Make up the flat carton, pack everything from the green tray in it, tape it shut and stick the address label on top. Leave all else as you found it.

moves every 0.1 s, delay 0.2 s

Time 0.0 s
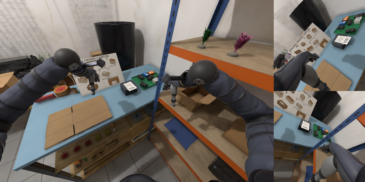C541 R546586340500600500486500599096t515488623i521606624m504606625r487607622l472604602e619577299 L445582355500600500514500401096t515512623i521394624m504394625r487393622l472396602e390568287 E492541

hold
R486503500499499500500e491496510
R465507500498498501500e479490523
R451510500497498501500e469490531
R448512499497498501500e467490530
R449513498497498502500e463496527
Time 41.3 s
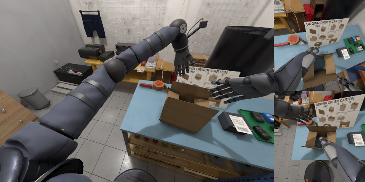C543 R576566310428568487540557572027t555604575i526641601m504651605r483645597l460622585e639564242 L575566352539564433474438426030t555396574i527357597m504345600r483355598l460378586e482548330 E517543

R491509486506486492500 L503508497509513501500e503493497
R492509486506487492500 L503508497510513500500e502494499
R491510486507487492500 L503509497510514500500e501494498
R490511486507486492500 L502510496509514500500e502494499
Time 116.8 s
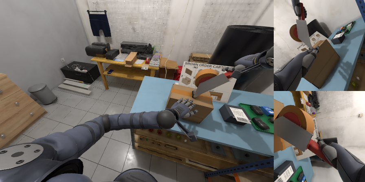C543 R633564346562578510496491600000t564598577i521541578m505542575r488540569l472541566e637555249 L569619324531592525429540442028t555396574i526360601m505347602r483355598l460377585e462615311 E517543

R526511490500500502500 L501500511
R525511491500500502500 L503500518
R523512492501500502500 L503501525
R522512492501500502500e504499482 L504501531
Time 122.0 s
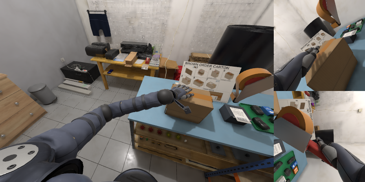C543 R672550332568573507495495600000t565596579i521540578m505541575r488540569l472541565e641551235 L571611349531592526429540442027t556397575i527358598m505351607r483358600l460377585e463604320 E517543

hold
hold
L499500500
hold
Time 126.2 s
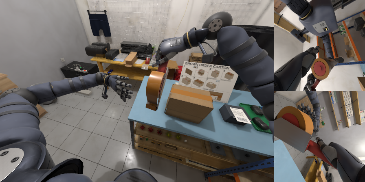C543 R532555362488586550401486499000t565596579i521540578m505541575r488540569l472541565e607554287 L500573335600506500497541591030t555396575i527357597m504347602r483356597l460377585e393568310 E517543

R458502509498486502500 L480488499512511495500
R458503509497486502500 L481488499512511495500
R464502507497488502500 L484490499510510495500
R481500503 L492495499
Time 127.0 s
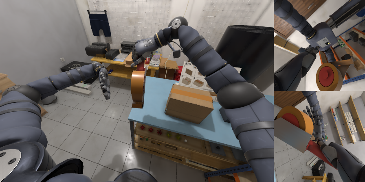C543 R505558368471586542406483470000t565596579i521540578m505541575r488540569l472541565e581553300 L487567333597497476524516596030t555396575i527357597m504347602r483356597l460377585e395566312 E517543

R499499499497500499500
hold
hold
L501500499
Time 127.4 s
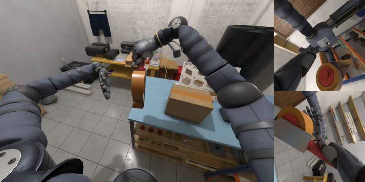C543 R505558368472587541406483470000t565596579i521540578m505541575r488540569l472541565e580553300 L488567333597498476524516596030t555396575i527357597m504347602r483356597l460377585e395566312 E517543

hold
R501498499 L501500499
hold
R501498499
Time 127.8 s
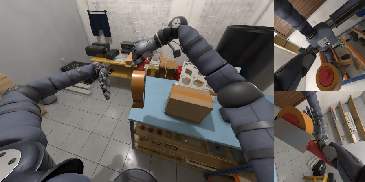C543 R505558368472587541406483471000t565596579i521540578m505541575r488540569l472541565e580553300 L488567333597498476524516596030t555396575i527357597m504347602r483356597l460377585e395566312 E517543

L501499499
hold
L500500499501501500500
L500500499 B503500494
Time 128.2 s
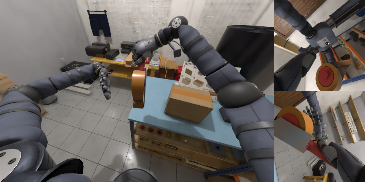C543 R506558368472587541406483471000t565596579i521540578m505541575r488540569l472541565e580553300 L488567333597498476524516596030t555396575i527357597m504347602r483356597l460377585e395566312 E517543

L500499500500500500500 B509500481
R503499500 L502500501 B516500465
B522499451
B527498440
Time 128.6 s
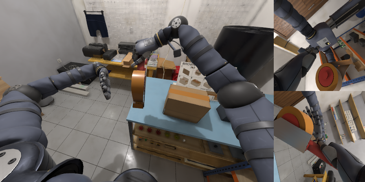C543 R506557368472587541406483471000t565596579i521540578m505541575r488540569l472541565e580553301 L488566333597497476524515596030t555396575i527357597m504347602r483356597l460377585e395567311 E517543

R504500500 L504500500 B530498434
R502499498498500500500 B532498432
R500498498 B532498432
B530498435
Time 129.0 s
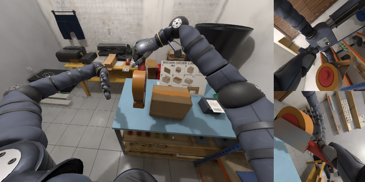C543 R506558368472587541406483471000t565596579i521540578m505541575r488540569l472541565e578553300 L488567333597498476524515596030t555396575i527357597m504347602r483356597l460377585e393567308 E517543

B527498442
B522499453
L499499498 B516499467
R497497496 B509499481
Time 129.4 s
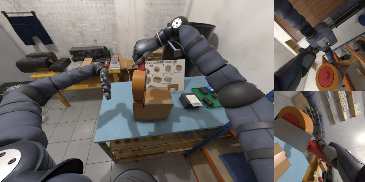C543 R506558368471587540406483471000t565596579i521540578m505541575r488540569l472541565e578553299 L488567333597498475525516596030t555396575i527357597m504347602r483356597l460377585e393567309 E517543

L496499497
hold
R498498497
hold
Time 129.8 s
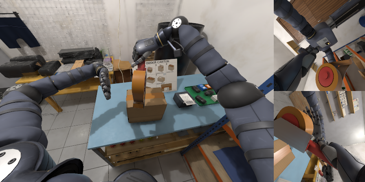C543 R506558368471587540406483471000t565596579i521540578m505541575r488540569l472541565e580553300 L488567333597498476525515596030t555396575i527357597m504347602r483356597l460377585e396567313 E517543

hold
hold
R500498499
hold
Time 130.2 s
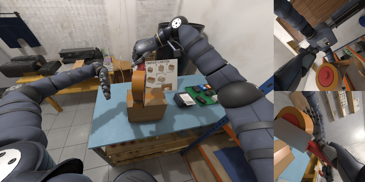C543 R506558367472587541406483471000t565596579i521540578m505541575r488540569l472541565e580553300 L488567333597498476524515596030t555396575i527357597m504347602r483356597l460377585e395567312 E517543

hold
hold
Lt503501500
Lt522518507i498503502m500502501r500500501
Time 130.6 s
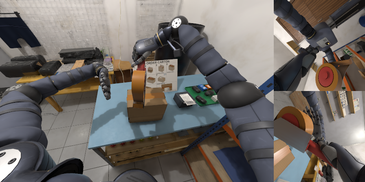C543 R506558368472587541406483471000t565596579i521540578m505541575r488540569l472541565e580553300 L488567333597498476524515596030t555396575i527357597m504347602r483356597l460377585e396567313 E517543

Lt530550523i496508506m500507504r501503503l502500500
Lt512582536i495511508m500517506r503506504l505499499
Lt469599533i496509507m500516504r504511506l507498498
Lt436590511m500510500r503507503l507498499
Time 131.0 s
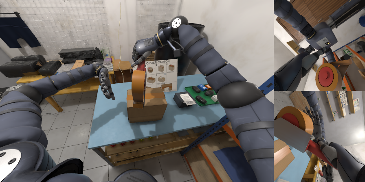C543 R506558368472587541406483471000t565596579i521540578m505541575r488540569l472541565e580553300 L488567333597498476524515596055t582428590i524363602m504352606r483358599l461377585e396567313 E517543

Lt443555496m500506499r502504501
Lt468528488i500501500r501503501l502500500
hold
Lt496505496
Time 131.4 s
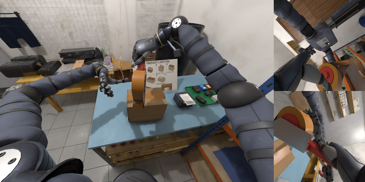C543 R506558368472587541406483471000t565596579i521540578m505541575r488540569l472541565e580553300 L488567333597498476524515596096t522529612i521370607m504368608r487367604l468376585e396567313 E517543

Lt497501498
Lt498496504i500505504m500505504r500506505l501503503
R500499500 L499500500
L499500501t500496504i500504504m500505504
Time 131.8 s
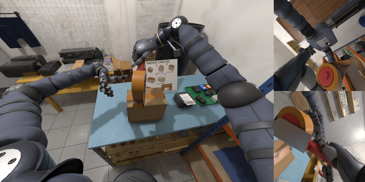C543 R506558368472587541406483471000t565596579i521540578m505541575r488540569l472541565e580553300 L488567333597498476524515596096t515536607i521370607m504369608r487369605l470376585e396567313 E517543

R499499499 Lt501495502i500501501m500501500
Lt501500500i500501501m500501501
Lt500497502i500503502m500501501
Lt500490506i500507504m500504502
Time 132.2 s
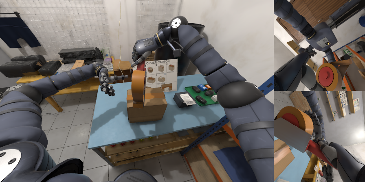C543 R506558368472587541406483471000t565596579i521540578m505541575r488540569l472541565e580553300 L488567334597498476524515596096t515531612i521375611m504375612r487375609l471382591e396567313 E517543

Lt500501499i500499500m499500500
hold
R500499499 L499499499
Lt500502499i500499499
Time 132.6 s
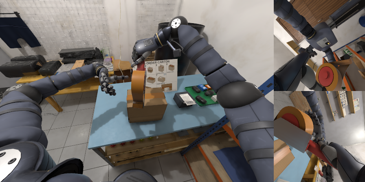C543 R505558368472587541406483471000t565596579i521540578m505541575r488540569l472541565e580553300 L488567334597498476524515596096t515527614i521378613m504376613r487375609l471382591e396567313 E517543

hold
hold
L507501499
L514502499499501499500
L522502498499502498500
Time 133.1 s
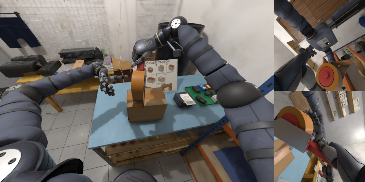C543 R505558368472587541406483471000t565596579i521540578m505541575r488540569l472541565e580553300 L487567333597498476524515596096t515531612i521376612m504375613r487375609l471382591e396567312 E517543

L527502498
L526502498500501499500
L521501497
L514500498
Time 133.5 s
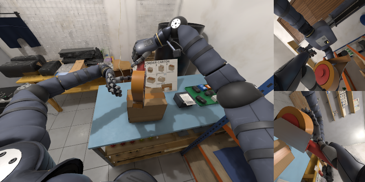C543 R505558368472587541406483471000t565596579i521540578m505541575r488540569l472541565e580553300 L496568333596496474527516595096t515531612i521376612m504375613r487375609l471382591e401569317 E517543

L509499498
L504499499
hold
hold
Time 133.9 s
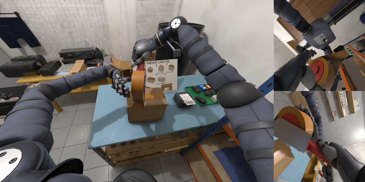C543 R505558368472587541406483471000t565596579i521540578m505541575r488540569l472541565e580553300 L503568332596495473527516595096t515531612i521376612m504375613r487375609l471382591e405570320 E517543

Lt500495503i500505504m500504504r500506504l501505505
hold
Li500505504m500505504r500505504l500505505
Li500506504m500506504r500504503l500505504
Lt500499501i500506504m500506504r500504503l500505504
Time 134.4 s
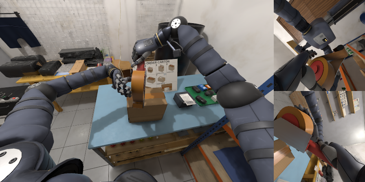C543 R505558368472587541406483471000t565596579i521540578m505541575r488540569l472541565e580553300 L504568332596495473527516595096t515527614i521379615m504378616r488379613l472386595e405570320 E517543

Lt500498502i500506504m500505504r500505503l500504503
Lt500497502i500505503m500505503r500505503l500506504
Lt500495502i500506503m500506503r500505503l500507504
Lt500495503i500506503m500506503r500504503
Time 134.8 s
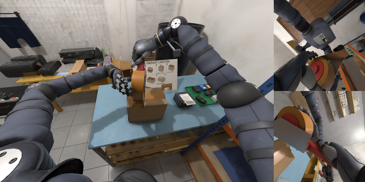C543 R505558368472587541406483471000t565596579i521540578m505541575r488540569l472541565e580553300 L504568332596495473527516595096t515525616i521385619m504384620r488383616l472391599e405570320 E517543

Lt500496503m500505503r500504503l500502501
Lt500497502i500504502m500505502r500505502l500499500
Lt500494503i500499500m500506501r500506501
Lt500494503m500501500r500506501
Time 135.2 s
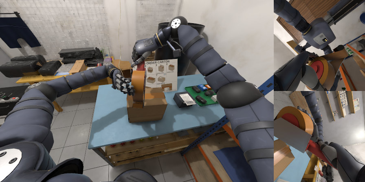C543 R505558368472587541406483471000t565596579i521540578m505541575r488540569l472541565e580553300 L504568332596495473527516595096t515519620i521392623m504392625r488390620l472398603e405570320 E517543

Lr500506500l500502501
Lt500492502i500507502m500504501r500502501
L501500499t500474504i499516504m500510501r500504501
Lt501459503i499523505m500515501r500507502
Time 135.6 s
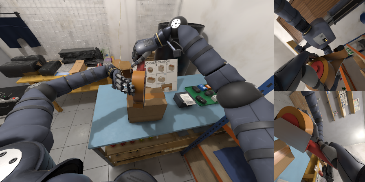C543 R505558368472587540406483470000t565596579i521540578m505541575r488540569l472541565e580553300 L504568332596495473527516595096t515517621i521391623m504392625r488395621l472398603e405570320 E517543

Lt501458501i499523504m500516501r500508502
Li499524504m501517501r501509502
Lt500462501
Lr501509502
hold
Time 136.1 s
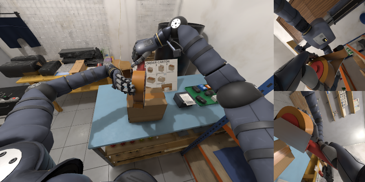C543 R505558368472587540406483470000t565596579i521540578m505541575r488540569l472541565e580553300 L504568332596495473527515595096t516509623i521394624m504393625r487395622l472399604e405570320 E517543

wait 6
Lt499463501r502508502
hold
hold
R500500500500500500500i501501498m500501498r500501499l500501500 Lt498463501m500519502
Ri501512513m500511514r500508516l499507512
Ri501530523m500530531r499527531l498517521
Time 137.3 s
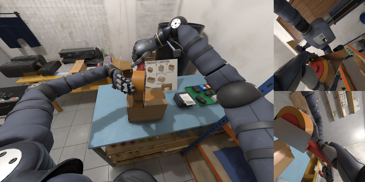C543 R505558368472587540406483470000t565596579i521540578m505541575r488540569l472541565e580553300 L504568332596495473527515595096t516508623i521394624m504393625r487395622l472399604e405570320 E517543

Ri502533522m501538532r499533531l495524522
R500500499i502528512m500531519l497519513
Ri500514504m500516506r499512506 L500498500500500500500t495463501m500518501r501507501
Ri500506501m500506501r499508502l500504501
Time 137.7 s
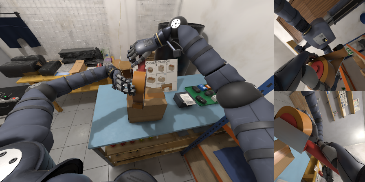C543 R505558368472587541406483470000t564596580i523571603m505574608r488568602l469561589e580553300 L504568332596495473527516595096t518509623i521395624m504394626r488396622l472399604e405570320 E517543

Lt493463501i499525505
hold
Rr500501500
Lt493464501i500527505r502508502
